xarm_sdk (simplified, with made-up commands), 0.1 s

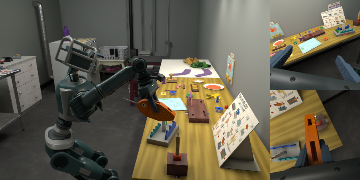R 299 -598 292, 30 -21 -93, -69 -72 -6, 25. L 253 327 341, 69 -67 -27, -71 -55 -44, 110. Base. Camera -137 -1477 709, 34 89 -32, 93 -36 -3
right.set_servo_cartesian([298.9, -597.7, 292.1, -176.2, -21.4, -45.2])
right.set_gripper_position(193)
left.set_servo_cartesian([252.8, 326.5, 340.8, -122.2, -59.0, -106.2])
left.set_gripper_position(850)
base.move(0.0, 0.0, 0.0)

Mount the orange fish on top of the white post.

right.set_servo_cartesian([302.4, -589.2, 294.1, -176.1, -21.2, -41.6])
right.set_gripper_position(0)
left.set_servo_cartesian([252.8, 326.8, 340.7, -122.2, -59.0, -106.2])
